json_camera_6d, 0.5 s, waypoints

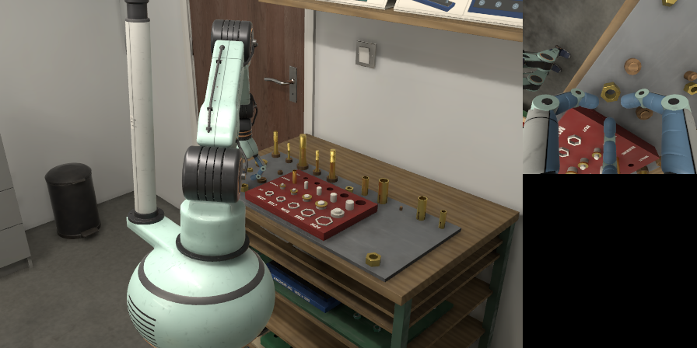R -53 18 1813, 3 90 44, 63 -36 68, 35, tips 0 -25 132, 22 13 133, -22 13 132. Base. Camera 1681, -3 -90 -44
{"arm": {"position": [-0.053, 0.018, 1.813], "rotation": [-0.773, -0.255, 0.581, 0.633, -0.361, 0.685], "gripper": 0.035, "thumb": [0.000, -0.025, 0.132], "index": [0.022, 0.013, 0.133], "middle": [-0.022, 0.013, 0.132]}, "base": [0.000, 0.000, 0.000]}

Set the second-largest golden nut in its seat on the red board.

{"arm": {"position": [-0.058, 0.031, 1.822], "rotation": [-0.779, -0.259, 0.571, 0.627, -0.359, 0.692], "gripper": 0.035, "thumb": [0.000, -0.025, 0.132], "index": [0.022, 0.013, 0.133], "middle": [-0.022, 0.013, 0.132]}, "base": [0.000, 0.000, 0.000]}
